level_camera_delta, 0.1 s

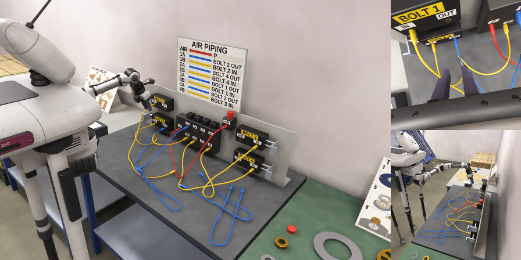R -241 621 1461, 28 91 32, 74 1 -67, 23. Base. Camera 1705, 2 46 89, 100 -4 0

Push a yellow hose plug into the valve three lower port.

R533513447499502500500 B500500500
